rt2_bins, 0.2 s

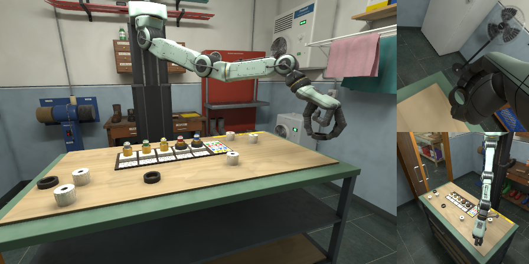R 785 477 116, 4 1 -100, 92 39 4, 42, tips 20 25 148, 30 86 150, 8 86 150, -14 51 67. Base. Camera 1236 -121 300, -91 31 -27, 32 95 -2

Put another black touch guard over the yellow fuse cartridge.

0 128 129 138 128 128 128 193 128 128 128 128 128 128 128 128 128 128 128 128 128 128 128
